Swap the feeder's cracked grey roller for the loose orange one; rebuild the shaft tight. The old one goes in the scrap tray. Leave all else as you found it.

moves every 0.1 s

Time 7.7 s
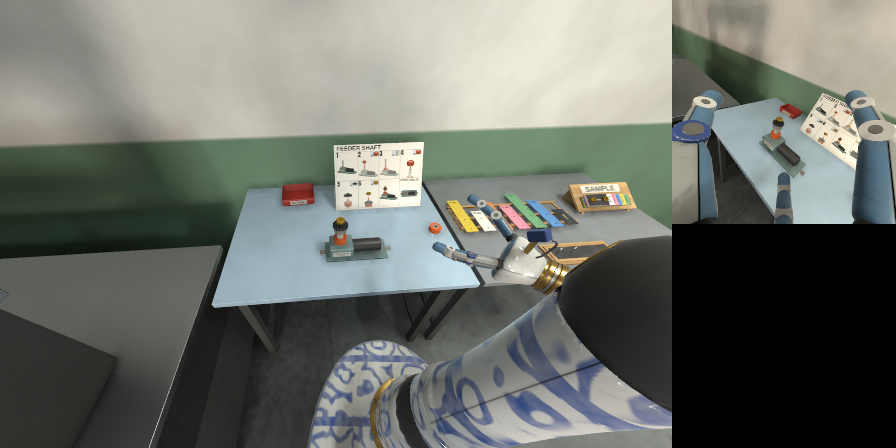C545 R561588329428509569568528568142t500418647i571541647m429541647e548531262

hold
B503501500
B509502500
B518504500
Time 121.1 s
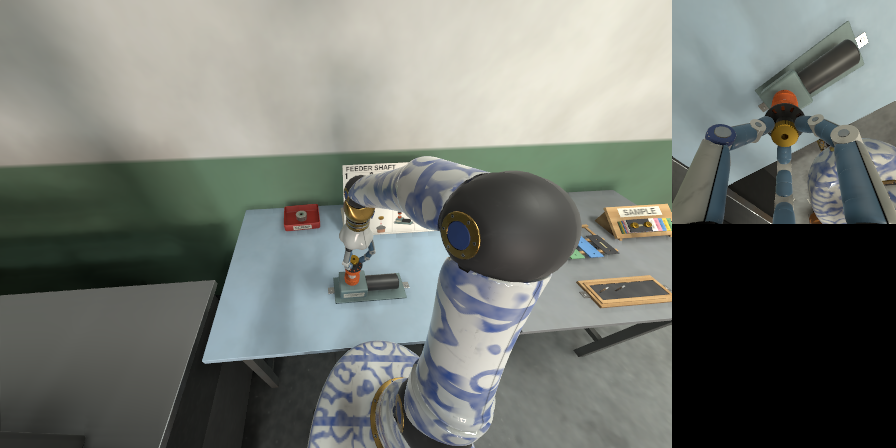C545 R513638350500600500552500415030t500478647i520512647m479512647e535534284

R500500500500475500500t500494499i504503499m495502499
R500500500500456500500t500493500i506503499m495503500
R500500500500446500500
R500500500500444500500m499501501
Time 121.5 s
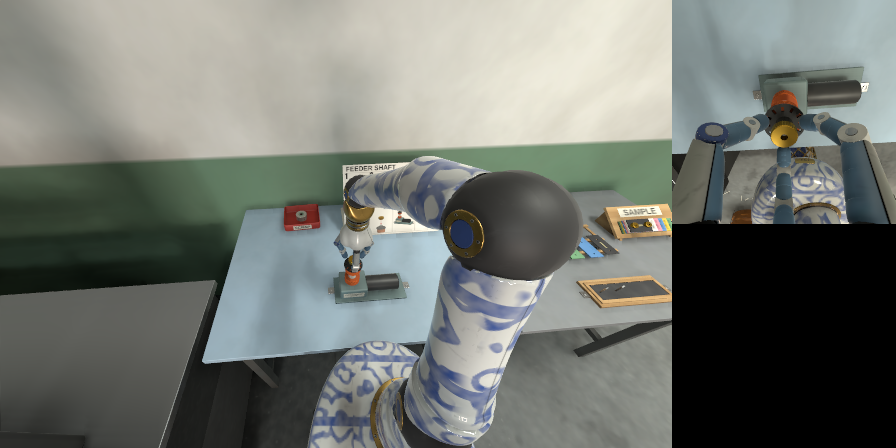C545 R513638350500600500592500461042t500472646i525515646m474515646e536534284

R500500500501444500500
R500500500501445500500i500500501
R501499500500445500500
R500499500500444500500e507501502
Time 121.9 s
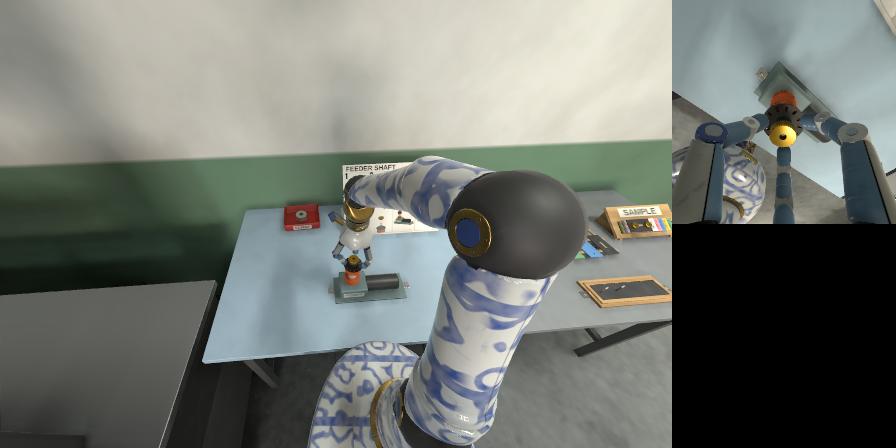C545 R513638350500600500596500530043t500471646i526515647m475515647e537534284

R500500500500444500500
R500500499500444500500
R500500500500444500500
R500500500500445500500
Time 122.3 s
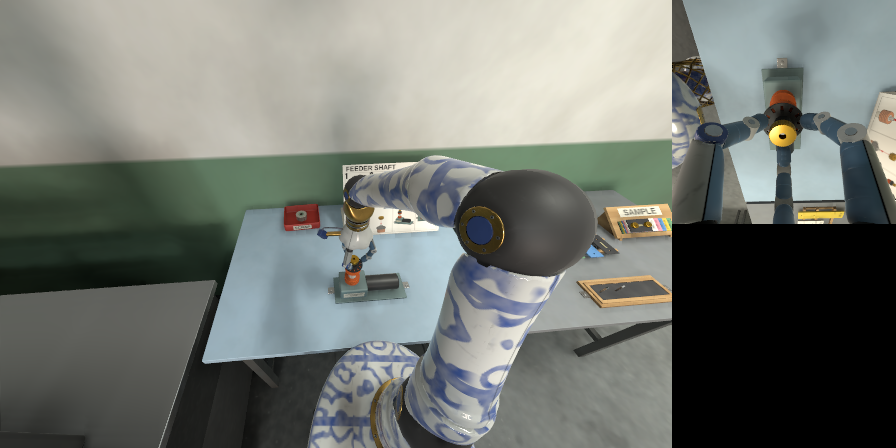C545 R513638350500600500535500594043t500471646i525515647m475515647e540534285

R500500500500445500500
R501500500500445500500
R500500500500444500500e510502503
R500499500500444500500
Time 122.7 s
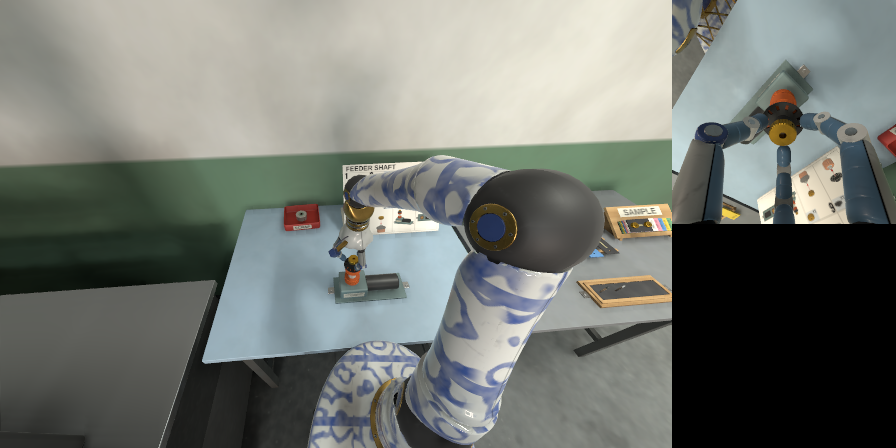C545 R513638350500600500457500590043t500471646i525515647m475515647e542535286

R500499500501444500500
R500500500501445500500
R500500500500445500500
R500500500500444500500e514504506
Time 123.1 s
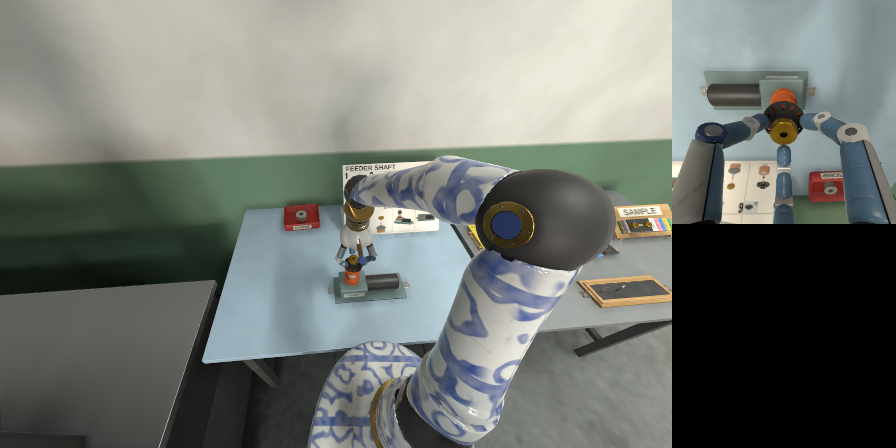C545 R513638350500600500409500541043t500471646i525515647m475515647e546536287

R500500500500444500500
R501500500500445500500
R500500500500445500500
R500500500501444500500
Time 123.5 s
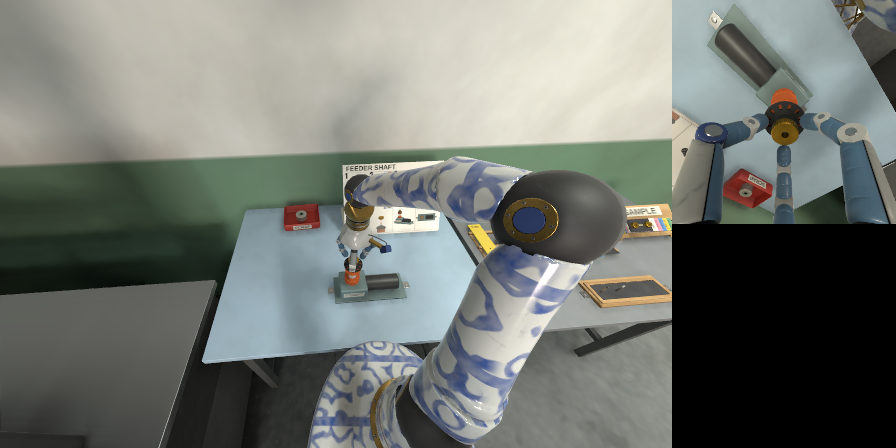C545 R513638350500600500407500463043t500471646i525515647m475515647e553538290

R500500499501444500500
R501500499500445500500e523511511
R500500500500445500500
R500500501500445500500
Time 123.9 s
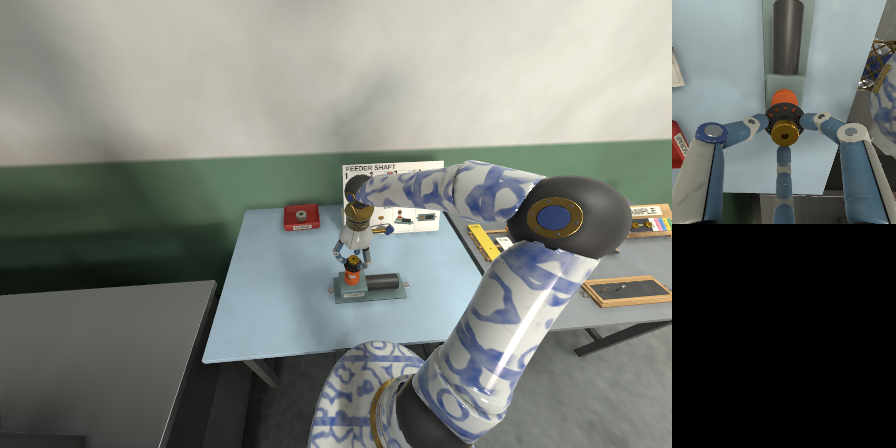C545 R513638350500600500463500407043t500471646i525515647m475515647e561542294

R500500500500444500500
R500500499500444500500
R500500499501445501500
R500500500501449501500
